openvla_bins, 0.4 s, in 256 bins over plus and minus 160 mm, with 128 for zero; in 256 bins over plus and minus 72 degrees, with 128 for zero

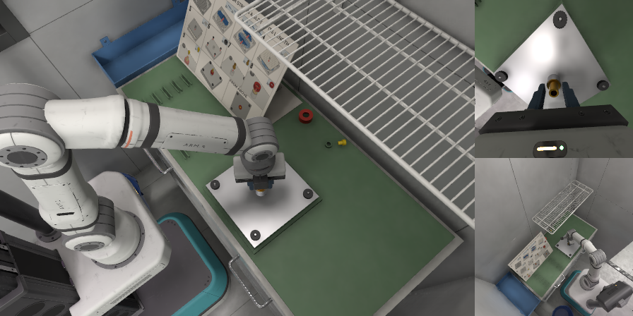R 57 64 837, 9 45 89, 99 -8 -6, 34. Base. Camera 868, -9 -45 -89

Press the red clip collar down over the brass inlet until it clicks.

132 108 113 131 128 129 130 128 128 128
